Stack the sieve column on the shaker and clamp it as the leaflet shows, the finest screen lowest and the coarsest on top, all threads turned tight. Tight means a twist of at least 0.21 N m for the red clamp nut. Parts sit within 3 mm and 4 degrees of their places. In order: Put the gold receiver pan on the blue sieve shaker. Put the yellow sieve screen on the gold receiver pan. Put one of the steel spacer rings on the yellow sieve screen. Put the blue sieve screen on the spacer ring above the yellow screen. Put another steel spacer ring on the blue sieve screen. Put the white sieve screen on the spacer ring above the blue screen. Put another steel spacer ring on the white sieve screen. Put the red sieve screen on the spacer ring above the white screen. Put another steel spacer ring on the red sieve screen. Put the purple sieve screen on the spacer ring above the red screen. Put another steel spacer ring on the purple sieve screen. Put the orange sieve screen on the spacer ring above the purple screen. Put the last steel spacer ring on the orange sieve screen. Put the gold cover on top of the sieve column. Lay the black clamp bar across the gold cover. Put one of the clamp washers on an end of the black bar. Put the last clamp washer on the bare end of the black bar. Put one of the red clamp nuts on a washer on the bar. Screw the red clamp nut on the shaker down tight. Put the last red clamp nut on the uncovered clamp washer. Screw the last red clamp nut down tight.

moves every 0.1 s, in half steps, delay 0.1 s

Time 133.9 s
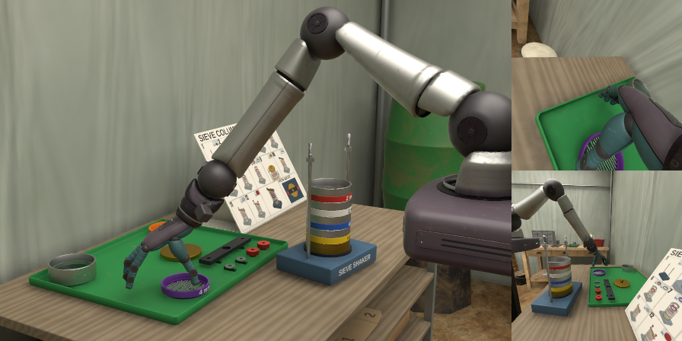C513 R453626543500600500401500490096t515482620i521612621m504613622r488613619l472610598e533504556

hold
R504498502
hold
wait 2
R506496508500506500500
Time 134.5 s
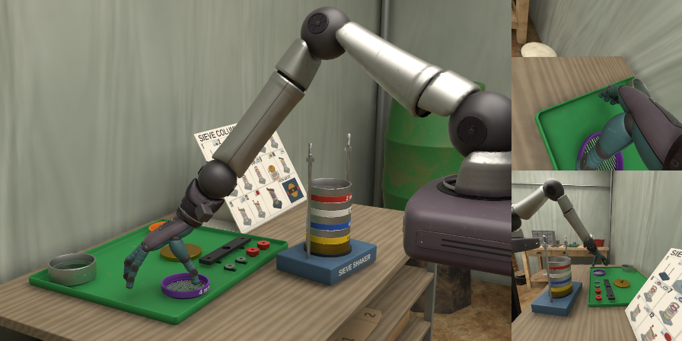C513 R453626543500600500401500490096t515482620i521612621m504613622r488613619l472610598e534504557

R508494514500514500500
R510494517500526500500e531520545
R509494516498538501500e537530557
R511496514498546501500e532538553
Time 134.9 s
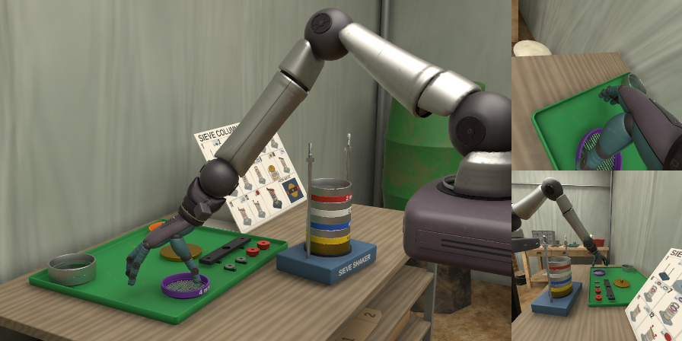C513 R453625545500600500400500498096t515482620i521612621m504613622r488613619l472610598e536505559

R508494514500550500500e520532537
R507496512500552500500e508526521
R506496511500552500500e499518508
R506498511500552500500
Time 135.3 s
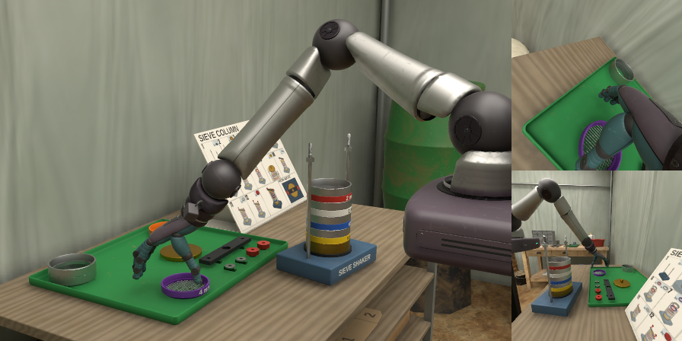C513 R455625548500600500404500529096t515482620i521612621m504613622r488613619l472610598e540511567

R507498510501550502500
R506498511501550502500
R507498512501552502500
R507498512500552500500
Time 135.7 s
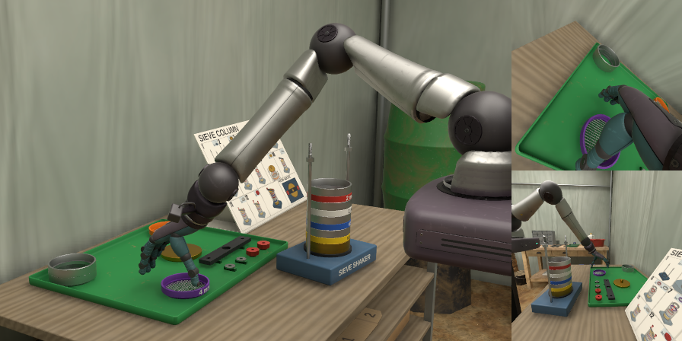C513 R455625549500600500416500555096t515482620i521612621m504613622r488613619l472610598e538512566

R506500511500552500500
R507500510500550500500
R508500511500552500500
R508500511500552500500
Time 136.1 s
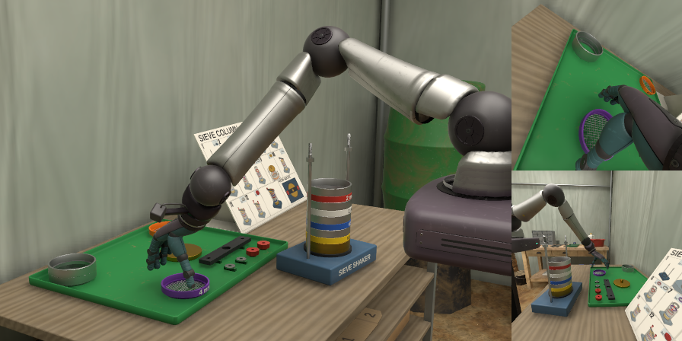C513 R456625551499600500435500576096t515482620i521612621m504613622r488613619l472610598e534514563

R508500511500552500500
R507498510500550500500e479518486
R508498511500550500500e480520487
R508498511502550499500e479522486
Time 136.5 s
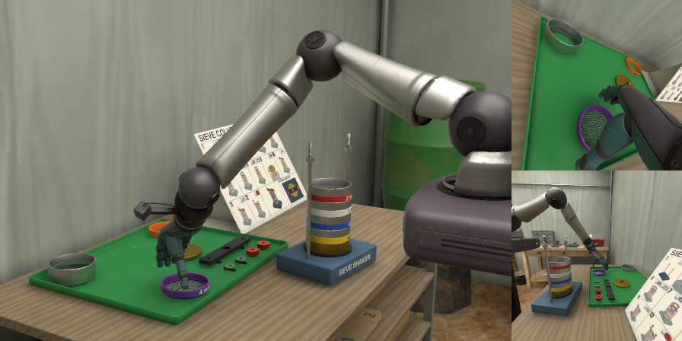C513 R457625553499600500459500591096t515482620i521612621m504613622r488613619l472610598e531516560

R510500510500552500500
R510498510500552500500
R510498510500552500500
R512498513499548498500
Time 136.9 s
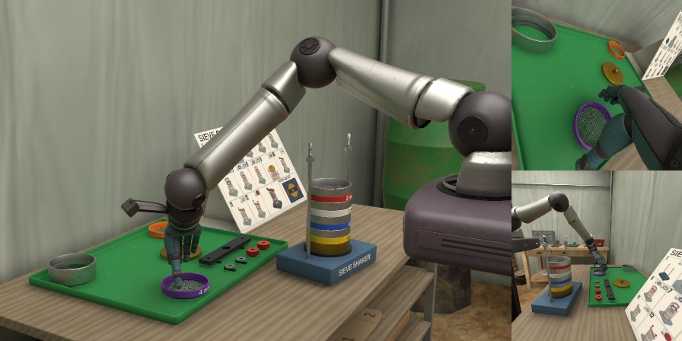C513 R458625554499600500483500599096t515482620i521612621m504613622r488613619l472610598e529518558

R516500518499544498500
R517502522500530500500e498516504
R518504524
hold
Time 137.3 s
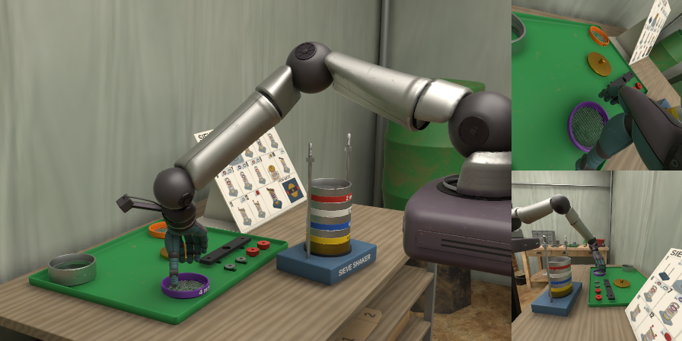C513 R460625558500600500506500600096t515482620i521612621m504613622r488613619l472610598e527521558

R510500510500502500500
hold
hold
hold
R503504500
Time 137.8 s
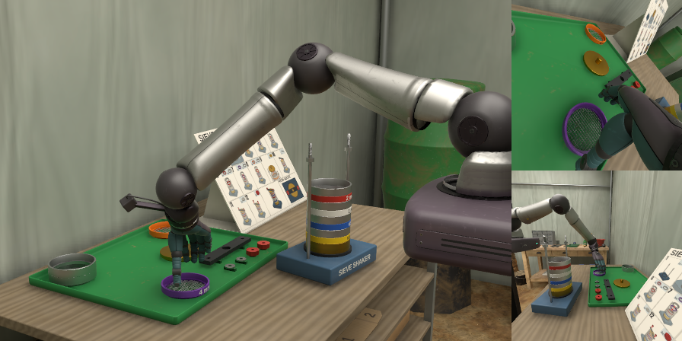C513 R461626559500600500507500600096t515482620i521612621m504613622r488613619l472610598e528521558

R503512500
R503526500
R503534500
R503534500
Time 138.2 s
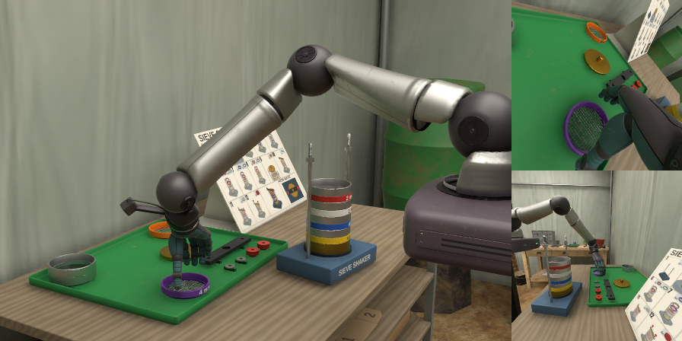C513 R461629559500600500507500600096t515482620i521612621m504613622r488613619l472610598e527523558

R502528499t500504502i500495503m500494503r500494503l500494505
R503518500t500512504i500488504m500488503r500488503l500490507
R503510500i500486504m500488503r500488502l500490506
R503506500t500508503i500490502m500490501r500489501l500492504
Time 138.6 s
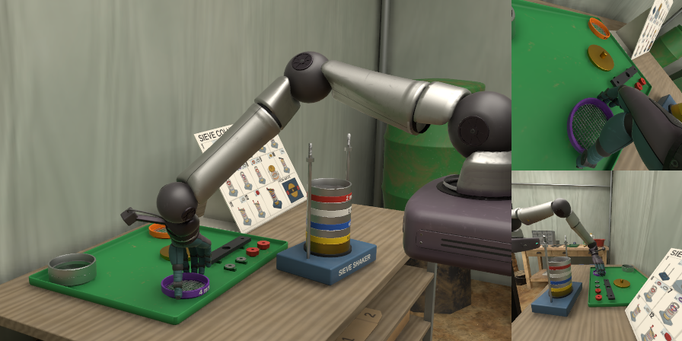C513 R461633559500600500507500600096t515489623i521603624m504604625r488604621l472602603e526525557

R503506500t500502500m500498500
Rt501522503i499486503m500494501
R502504499t501541502i499477503m500490501r500496500
R502496499t502547500i499474502m500488500r500494500
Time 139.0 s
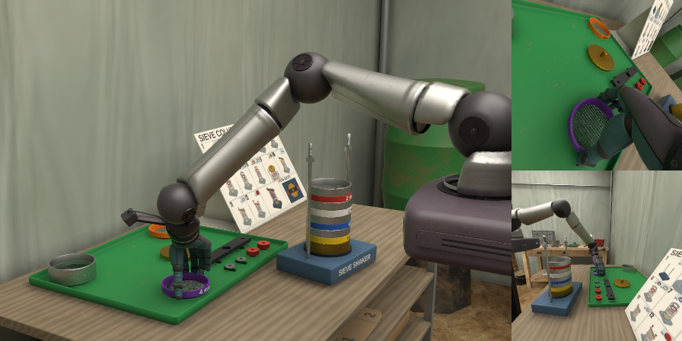C513 R461633559500600500507500600096t515490623i521601625m504601625r487597622l472597606e526525557

R503486500t501546500i499471501m501481499l501499501e504498505
R503468500t501551500i499467499r501493501l501494503e509482506
R503452500r501493501e512472506
R503448500t501552501i499469500e511470504
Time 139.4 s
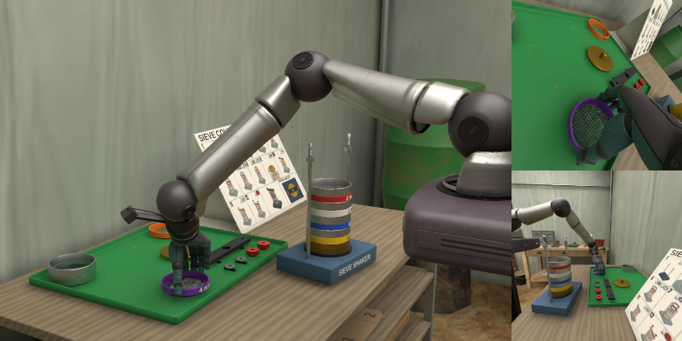C513 R461631559500600500507500600095t515489623i521599625m504600625r487596622l473593608e526525558

R503458500
R503474500
R503486500
hold
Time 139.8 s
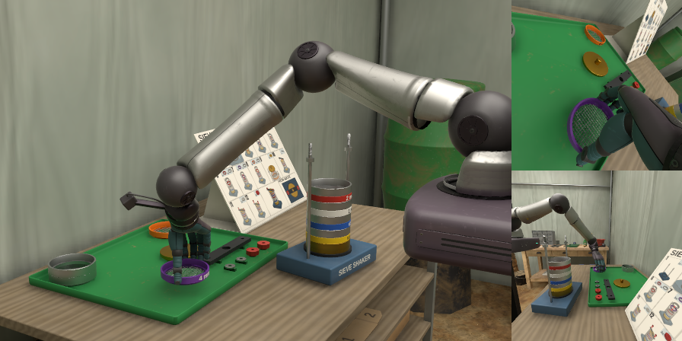C513 R461624559500600500507500600096t515489623i522599625m504600625r487596622l473591609e528520558

hold
hold
R503484500
R504466499
R510432497500498500500
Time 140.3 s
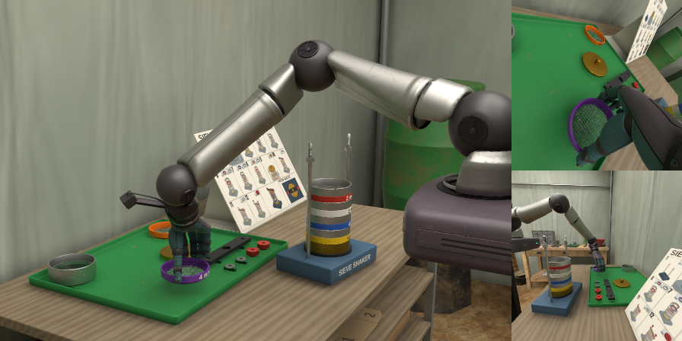C513 R461623559500600500507500600096t515489623i522599625m504600625r487596622l473591609e528519558

R518402494500494500500e535434507
R533380491500488500500e554414512
R548370487500482500500e570400513
R562368486500474500500e587390513
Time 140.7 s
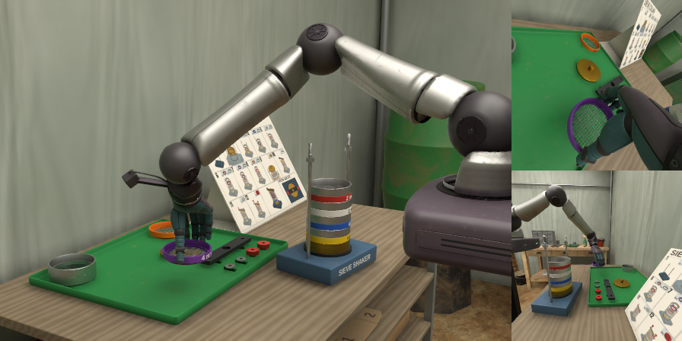C513 R464609558500600500503500600096t515489623i522599625m504600625r487596622l473591609e536506560

R575370487499470498500t500552501r501495500e602388509
R587376490499468498500e616388506
R595382497499466498500e629392499
R601386505499466498500e643396491
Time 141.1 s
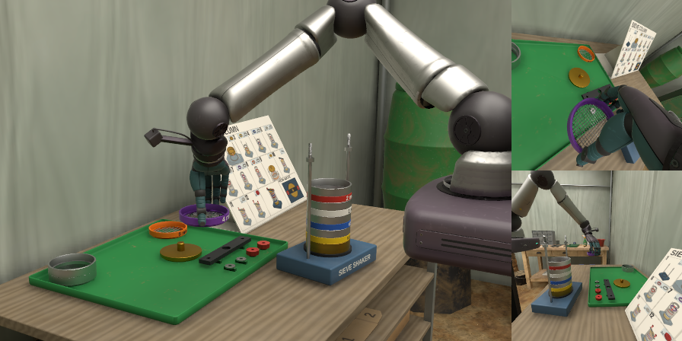C513 R474590556500600499489500599096t515489623i522599625m504600625r488596622l473591609e548492561

R604390515499464498500e656402481
R603394528500464500500e667412470
R601398542500464500500e673424461
R597402557500466500500e672440457
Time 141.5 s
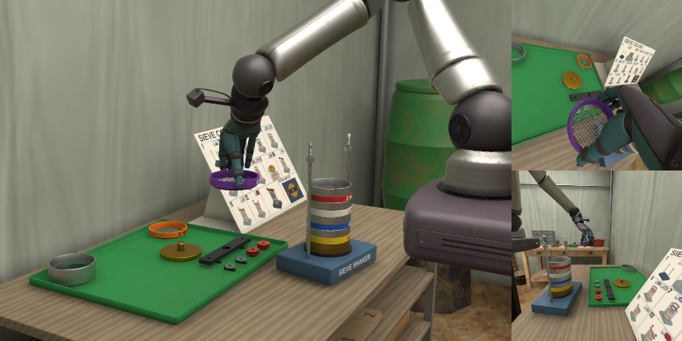C513 R489573558500600499470501595096t515489623i522599625m504600625r488596621l473591609e572476559

R593406571499466498500e668460457
R588410581499466498500e662486469
R585412591500466497500e656512489
R582414596502466499500e649536506
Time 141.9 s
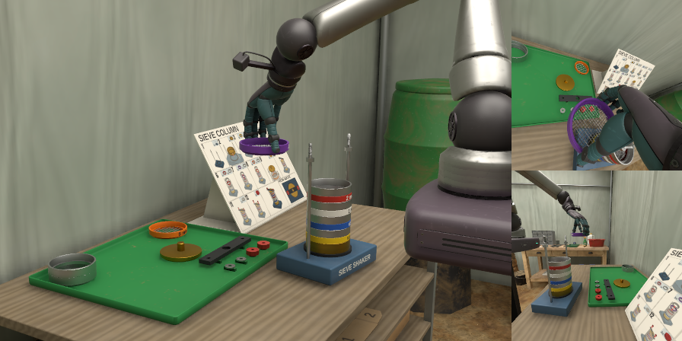C513 R505556570501600498450502587096t515489623i522599625m504600625r488596621l473591609e606469553

R582416601500466500500e640556520
R582418603500464500500e629570526
R585422601500464500500i498470500r501494501e616578528
R586430588500468500500e600576523
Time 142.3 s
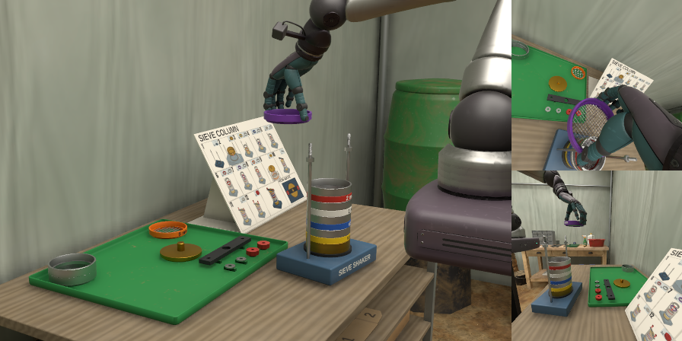C513 R518543586501600498435502576096t515489623i522599625m504600625r488596621l473591609e627478556

R585444571500470500500e588572517
R577476547502474499500e574564509
R569512526502476499500e566562505
R556558508502476499500e559566509
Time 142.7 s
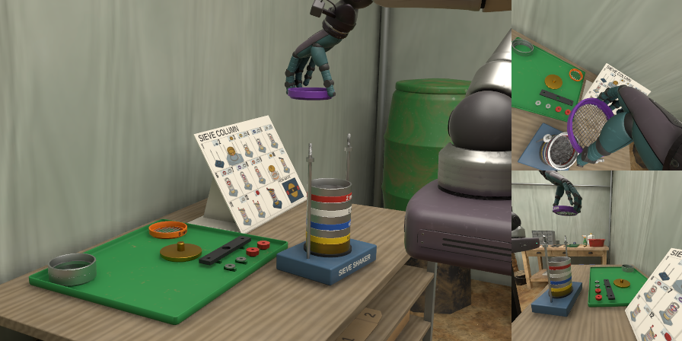C513 R531535597501600499423502564096t515489623i521599625m504600625r488596622l473591609e640489558

R545598497499472498500e554574515
R533626491499470498500e547580523
R522640489499470498500e536582528
R513642490500474500500e526576528
